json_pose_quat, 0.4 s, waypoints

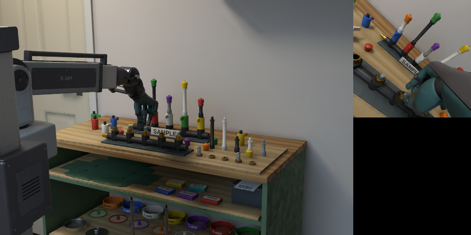R 687 -139 947, 0 -4 -100, 99 -17 1, 11, tips 15 34 122, 24 59 122, 6 60 123, -8 29 65, -18 31 57. Base. Camera -946 -863 1384, 92 33 -23, 34 -94 -1
{"arm": {"position": [0.687, -0.139, 0.947], "rotation": [0.017, 0.765, 0.644, -0.014], "gripper": 0.011, "thumb": [0.015, 0.034, 0.122], "index": [0.024, 0.059, 0.122], "middle": [0.006, 0.060, 0.123], "ring": [-0.008, 0.029, 0.065], "little": [-0.018, 0.031, 0.057]}, "base": [0.000, 0.000, 0.000]}

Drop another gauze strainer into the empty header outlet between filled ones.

{"arm": {"position": [0.677, -0.187, 0.965], "gripper": 0.023, "thumb": [0.015, 0.029, 0.122], "index": [0.024, 0.066, 0.123], "middle": [0.006, 0.067, 0.123], "ring": [-0.009, 0.031, 0.073], "little": [-0.018, 0.031, 0.067]}}
